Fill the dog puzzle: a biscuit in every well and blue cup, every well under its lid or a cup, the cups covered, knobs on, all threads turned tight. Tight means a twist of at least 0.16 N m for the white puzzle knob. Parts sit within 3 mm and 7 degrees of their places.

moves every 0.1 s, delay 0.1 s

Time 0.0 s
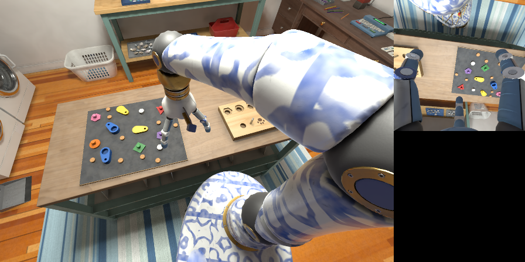C558 R490610325501600500401501512142t500418647i571541647m429541647e540528269

R501501502
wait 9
R498504502500501500500
R491513505500505500500
R479529510500512500500
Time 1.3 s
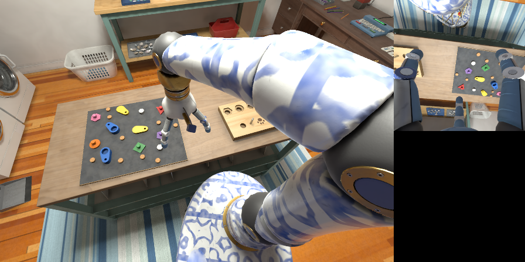C558 R489611325501600500401501513142t500418647i571541647m429541647e539528269

R467546512500518501500
R461559510500523501500
R461566505500525501500e465511523
R464567501500525502500e463513518
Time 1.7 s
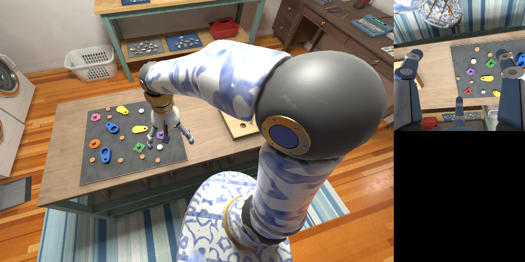C558 R475632329502600500409501541142t500418647i571541647m429541647e528531282

R471559497500522502500
R481544496501515501500
R490524497501508501500
R497509499
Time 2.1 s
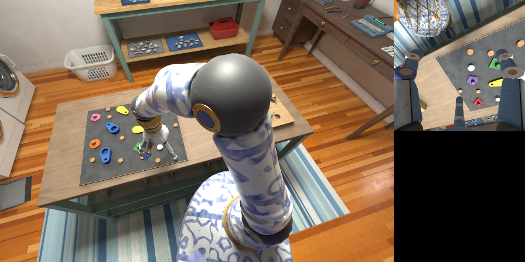C558 R465655327501600500424501565142t500418647i571541647m429541647e511539293

hold
hold
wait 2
R500501502
R500502503
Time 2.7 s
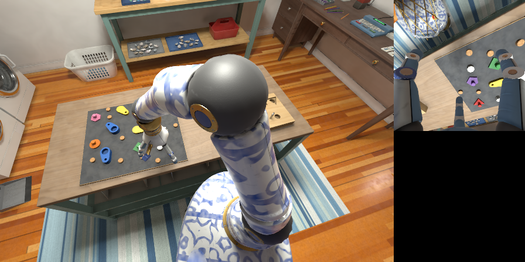C558 R465655327500600500424500565142t500418647i571541647m429541647e511539293

hold
hold
hold
R495510502500504500500t500504500i496498500m504498500
R489520502500508500500t500510500i492495500m509495500
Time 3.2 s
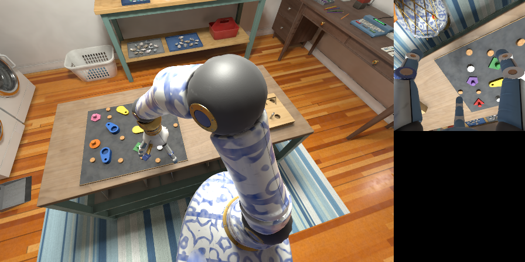C558 R464656327500600500425500566142t500418647i571541647m429541647e509540294

R482531503499511500500t500512500i490494500m510494500
R479538504499514500500t500510500i491495500m509495500
R480536504500513501500t500507500i491495500m509495500
R484529503501510501500t500505500i491495500m509495500
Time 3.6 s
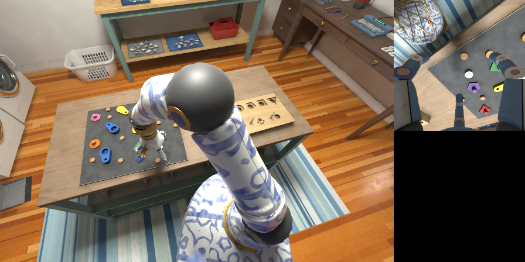C558 R458667328501600499436501577122t500431647i560534647m440534647e501547298

R491516502501506501500t500505500i491495500m509495500
R497506502t500506500i491495500m509495500
Rt500507500i491495500m509494500
Rt500508500i490494500m510494500
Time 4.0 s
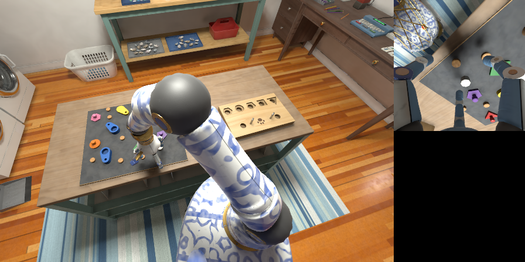C558 R454675328500600500444500583100t500438647i549528647m451528647e495552300

Rt500508500i490494500m510494500
Rt500508500i490494500m510494500
Rt500508500i490494500m511494500
Rt500509500i489494500m511494500
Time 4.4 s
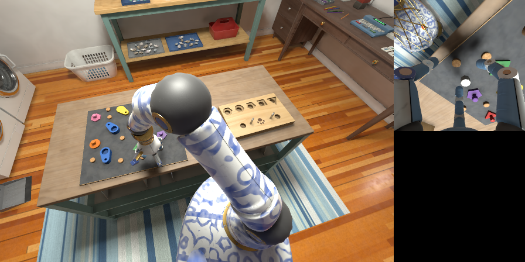C558 R454675328500600500444500583072t500450647i536521647m465520647e495552300

Rt500512500i489494500m511494500
Rt500512499i495497499m505497499
Rt500513499i495497499m505497499
R501507501t500513500
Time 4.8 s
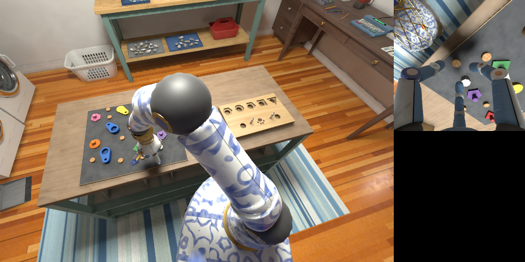C558 R454675328500600500444500583047t500464647i525515647m475514647e495552300

R503521500t500504499i492495498m508495498
R505531500t500499500i500500501m500500501
R503527501t500501500i500500501m500500501
R501517501t500513497i489494495m511494495
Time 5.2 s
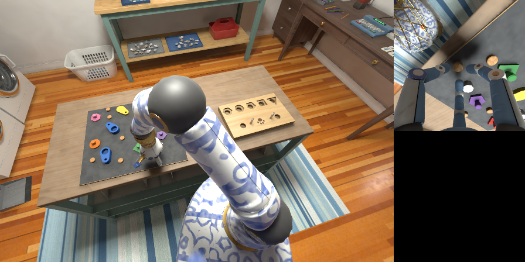C558 R455682328500600500444500583035t500471646i520512646m480511646e493555303

R500511501t500502500i501500500m499501500
R500507502t500500501i503502501
R500504502
Rt500498501
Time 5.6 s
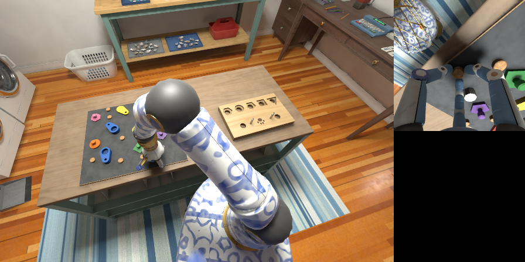C558 R455687328500600500444500583031t500476646i520512646m480511646e491558305

Rt500498501
Rm497501501
Rt500497501
R500501501m497502501
R500500501i502501501
Rt500498501i501500500m498501501
Rt500501500m500499500
Rm501499500
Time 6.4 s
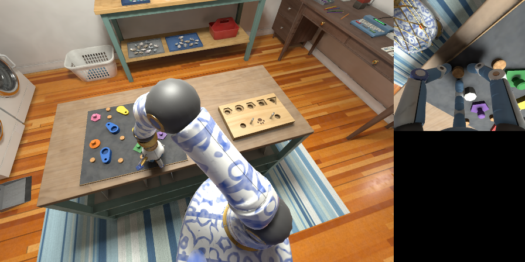C558 R455687328500600500444500583036t500474647i522513647m477513647e491558304

hold
Rt500504500i497498500m504498500
Rt500505500i496498500m505497500
Rt500505500i496498500m505497500
Rt500505500i496498500m505497500
Rt500505500i496498500m505497500
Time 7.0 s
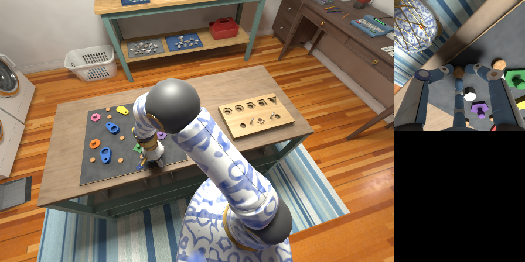C558 R455687328500600500444500583027t500479647i519511647m481510647e491558304

Rt500505500i496498500m505497500
Rt500502499i498499499m503499499
Rt500504497i494497497m507497496
Rt500507496i491495495m510495494
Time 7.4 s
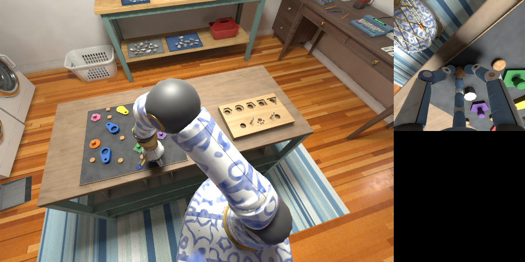C558 R455687328500600500444500583021t500482647i517510647m484509648e491558304

hold
Rm508495496
hold
hold
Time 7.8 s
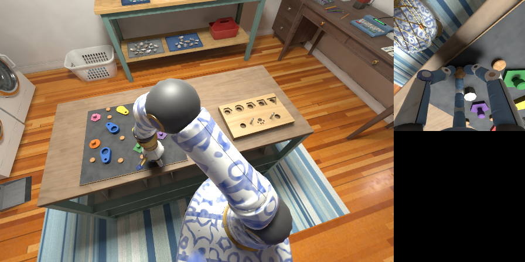C558 R455687328500600500444500583019t500483646i517509646m486508646e491558304

R502492502
R505482504
R518477509499501500500
R531478514499503499500
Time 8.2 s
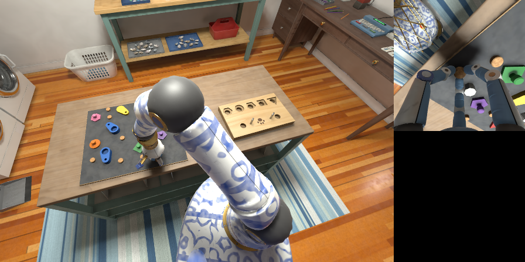C558 R456683329499600500444499583019t500483646i516509646m485508646e494555303

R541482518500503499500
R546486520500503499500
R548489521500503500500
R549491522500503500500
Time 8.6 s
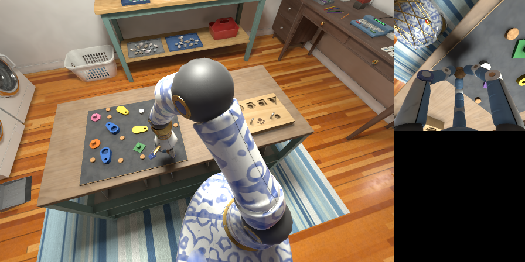C558 R475673336500600500448500585019t500483646i516509646m485508646e509546305

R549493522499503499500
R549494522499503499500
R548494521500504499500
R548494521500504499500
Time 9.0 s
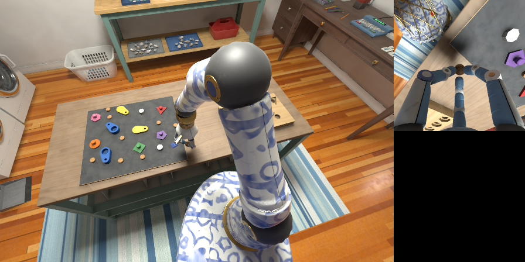C558 R494670344499600499451500587010t500487645i512507644m489506645e518543307

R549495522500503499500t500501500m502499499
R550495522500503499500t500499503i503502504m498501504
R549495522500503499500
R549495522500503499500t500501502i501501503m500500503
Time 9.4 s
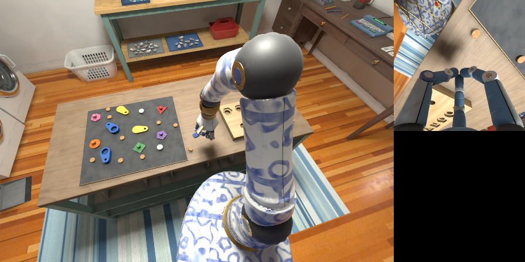C558 R515667352500600500456500590004t500489645i509506643m493504644e528542309

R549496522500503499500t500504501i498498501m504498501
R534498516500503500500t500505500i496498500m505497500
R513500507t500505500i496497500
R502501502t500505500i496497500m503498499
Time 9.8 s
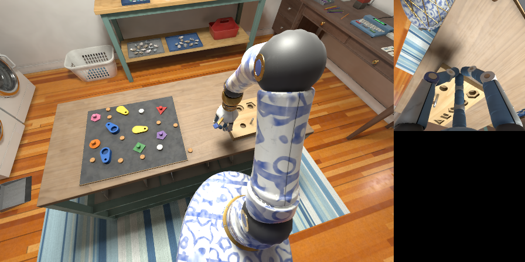C558 R534665360499600499460500592002t500491647i510506647m493504648e537542312

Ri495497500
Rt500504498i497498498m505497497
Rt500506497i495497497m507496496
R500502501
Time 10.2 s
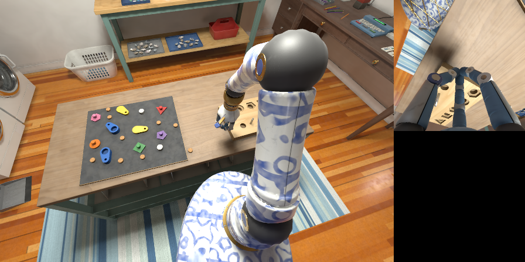C558 R535665360500600500460500592000t500493648i508504647m494504648e537542312

Rt500506497i494497497m507495496
R496503500500502500500t500503498i496498498m505496497
R489506497500506500500t500494499i503502499m496501498
R479511493500510500500t500484499i512506499m487506499
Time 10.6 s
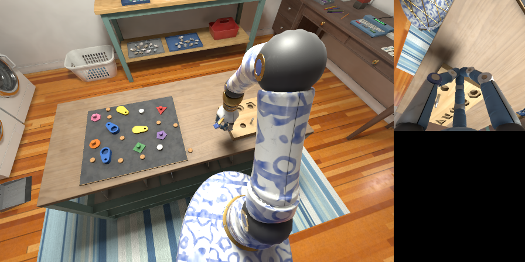C558 R533666359500600500464500593001t500492647i508505647m494504647e536542312

R471514490499514500500t500482500i514508500m484508500
R466516488500516500500m488507500
R464517487500517500500t500495500
R463518486500518501500
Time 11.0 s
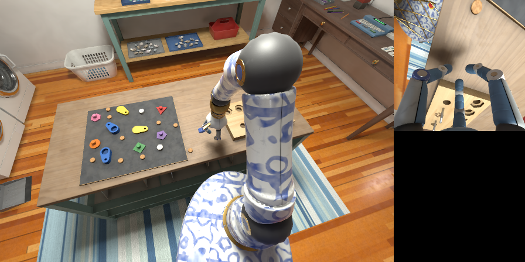C558 R521671354500600500483500598032t500475647i520512647m480512647e529544313

R463517486500518501500
R463517486500517500500
R463517486500517500500
R467516487500516501500
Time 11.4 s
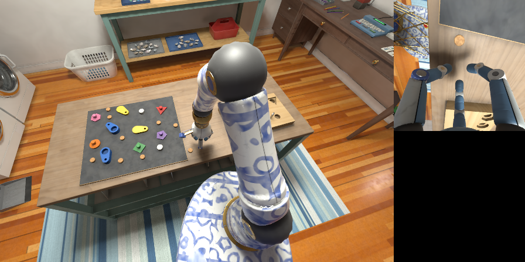C558 R503679347500600500513500599034t500475647i522513647m479513646e514548312

R472514489500513501500
R481510494500509500500
R491505498
hold
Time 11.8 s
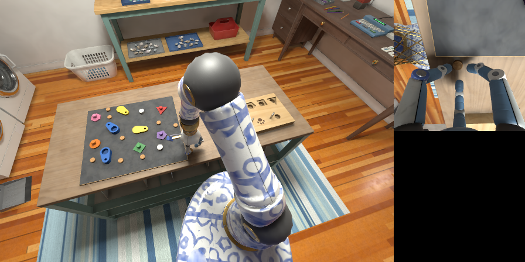C558 R494683343500600500527500596034t500475647i522513647m479513646e507550311

hold
hold
R500506501
R500511500
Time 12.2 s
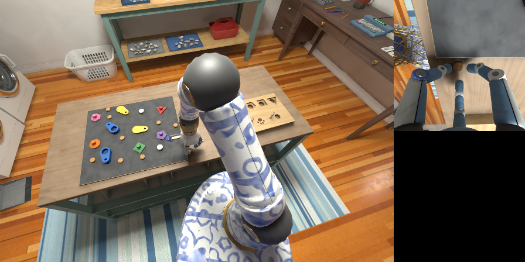C558 R494683343500600500527500596034t500475647i522513647m479513646e507550311

R500514500499500500500
R500514501
R500512501
R500508502
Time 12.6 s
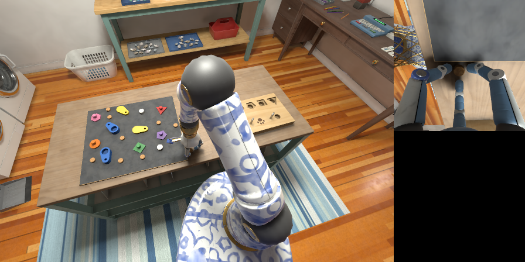C558 R494689342500600499527501596034t500475647i522513647m479513646e506554314

hold
hold
R500502501
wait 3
Rt500505500i495497500m504498500
hold
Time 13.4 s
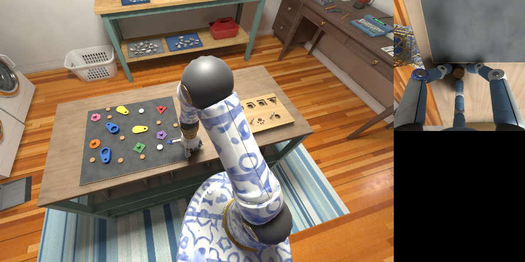C558 R494689342500600499527500596034t500475647i522513647m479513646e506555315

Rt500506500i495497500m504498500
Rt500505500i495497500m504498500
Rt500505500i495497500m504498500
Rt500501500i497498500m504497500
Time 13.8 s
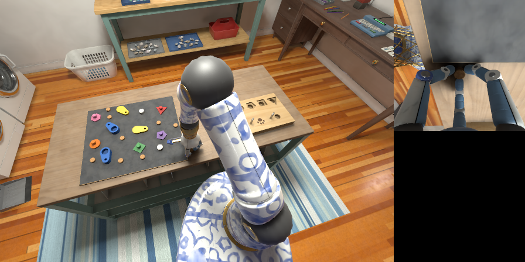C558 R494689342500600500527500596022t500482647i516510647m483510647e506555315

R500502501500500500500t500503498i495497497m503498498
Rt500507497i491495495m507495496
Rt500508496m508496495
Rt500507497m508496496
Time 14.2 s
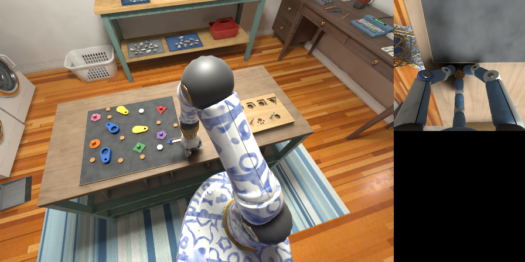C558 R494689342500600500527500596020t500482647i515509647m484509646e506555315

hold
Ri492495496
hold
R501496502
R502486502
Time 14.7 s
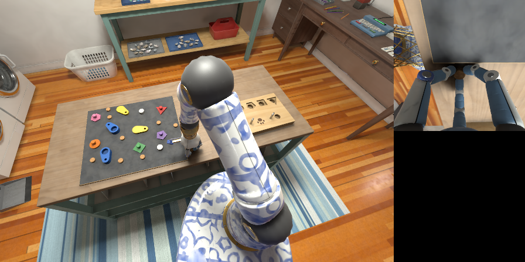C558 R494689342500600500527500596019t500483646i515509647m484510646e507554314

R510478505
R524474512
R538476517500499500500
R545481520
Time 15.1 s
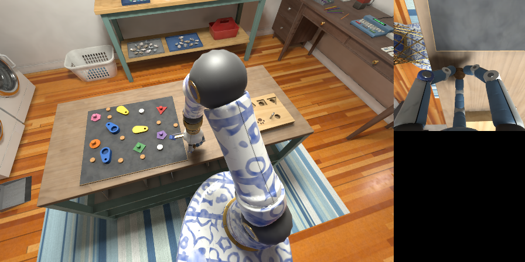C558 R499680345500600500527500596019t500483646i515509647m484510646e512548311

R549485522
R550488523500499499500
R551489523500498499500
R551490522
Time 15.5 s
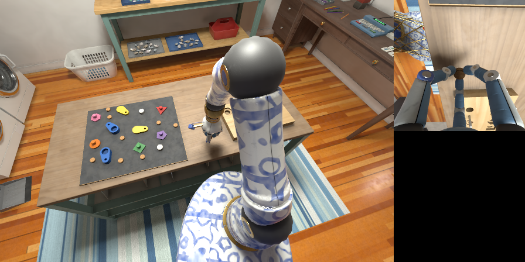C558 R523672354499600500525500597019t500483646i515509647m484510646e527544313

R552491522500499499500
R551492522
R551493523500499500500
R551493523
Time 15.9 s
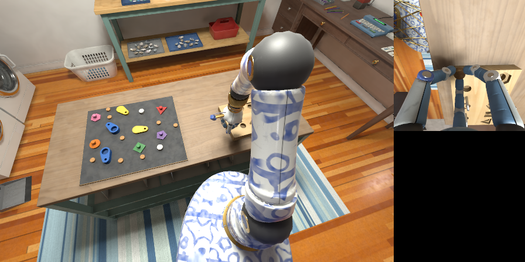C558 R545667363499600500523500597019t500483646i515509647m484510646e539545316

R552494523500499499500
R552494523500499499500e517498497
R552494522500499499500
R552495522500499499500
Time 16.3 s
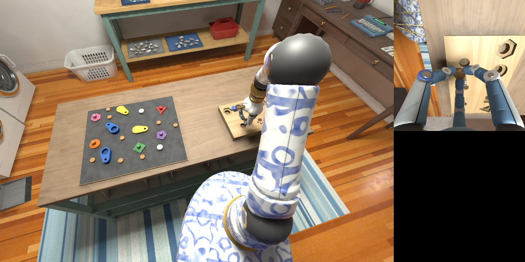C558 R564664371499600499522501598019t500483646i515509647m484510646e545548320

R552496523
R553497523501499500500
R552499523501498500500
R552501523
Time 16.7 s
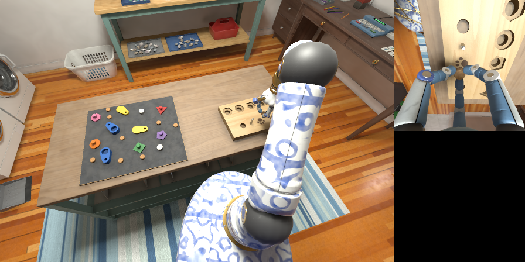C558 R590661381499600499520501598019t500483646i515509647m484510646e560558328

R550508523
R547519521501499499500
R536528516
R519532510
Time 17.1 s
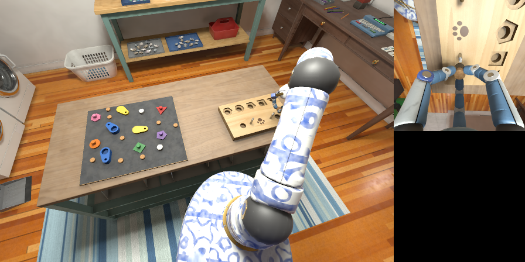C558 R610666389499600499518501598019t500483646i515509647m484510646e571573334

R506526505
R501513503
hold
R501501503
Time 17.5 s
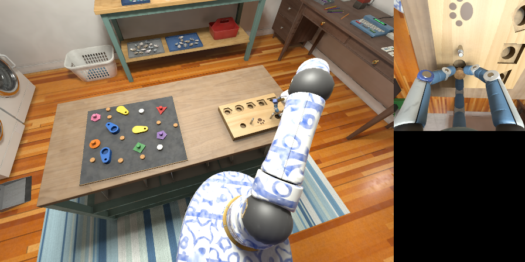C558 R613675390500600500518500598019t500483646i515509647m484510646e573577336

hold
hold
Ri492496496m507495497
R502502503
hold
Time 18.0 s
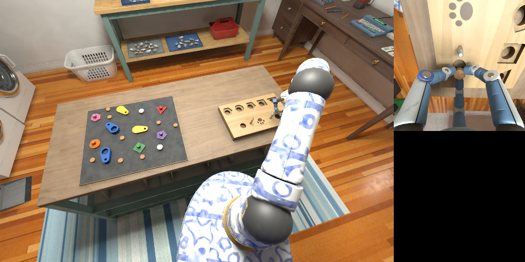C558 R613675390500600500518500598019t500483646i515509647m484509646e573576336

R502502503
hold
hold
R500505502
R499509501
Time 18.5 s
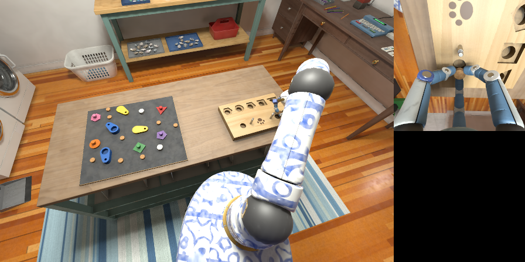C558 R613675390500600500518500598019t500483646i515509646m484509646e573577336

R499512502
R499512502
R500510503
R501508503
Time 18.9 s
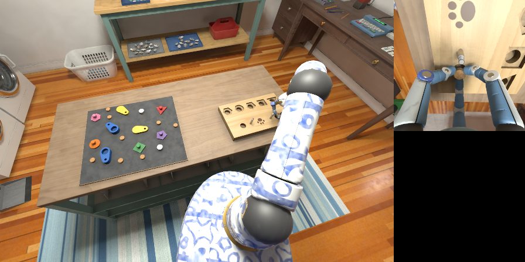C558 R612680390500600500518500598019t500483646i515509646m484509646e573578337

hold
hold
hold
Rt500503499i496497498m504498498
Rt500501500i499500500m501500500
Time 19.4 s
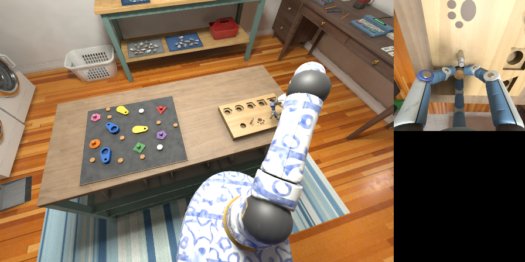C558 R612680390500600500518500598020t500483647i515509647m484509646e573579337

Rt500499500i501500500m499500500
Rt500498500i501501500m498501500
Rt500498500i502501500m498501500
Rt500497500i502501500m498501500
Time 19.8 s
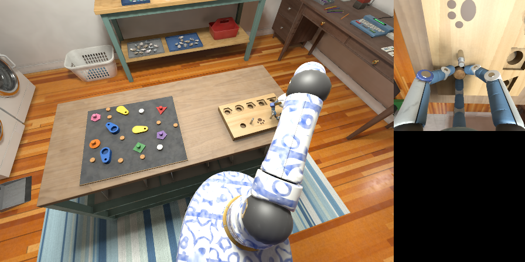C558 R612680390500600500518500598023t500481647i516510647m482510647e573579337

Rt500496500i503502500m498501500
hold
Ri502501500
hold
R501500503
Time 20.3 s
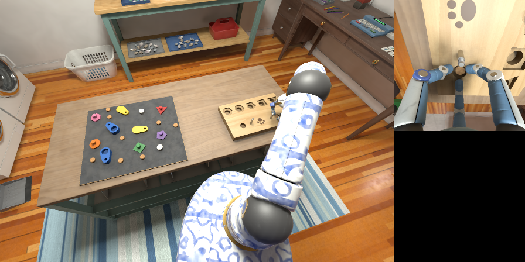C558 R612680390500600500518500598030t500477647i519512647m480512647e573579337

R501496503
R502493502
R502491502
R501493503
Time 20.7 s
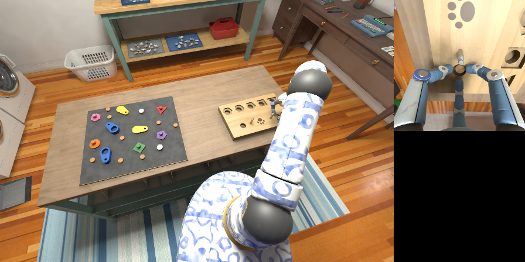C558 R612678389500600500518500598030t500477647i520512647m480512647e572577336

R501497503
hold
hold
hold
